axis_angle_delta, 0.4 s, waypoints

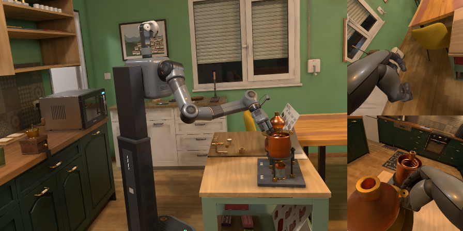R 279 -717 1004, 27 -32 -91, -77 -64 0, 20, tips 17 29 123, 25 66 125, 6 65 124, -13 42 58. L 522 351 1167, 0 0 -100, -100 9 0, 17, tips 17 -23 108, 26 -69 109, 6 -44 75, -13 -40 67. Base. Camera -1166 -1653 1464, 63 75 -20, 75 -65 -8

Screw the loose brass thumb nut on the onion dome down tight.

right position: -0.2 -0.2 0.1; rotation: 0.00 0.00 1.00 37.3; gripper: 2.5; thumb: 0.0 -0.2 0.0; index: 0.0 0.2 0.0; middle: 0.0 0.3 0.1; ring: 0.0 0.0 0.0
left position: -0.1 0.0 0.0; rotation: 0.24 -0.33 -0.91 0.2; thumb: 0.0 0.1 0.0; index: 0.0 0.0 0.0; middle: 0.0 0.0 0.0; ring: 0.0 0.0 -0.1
base: 0.0 0.0 0.0
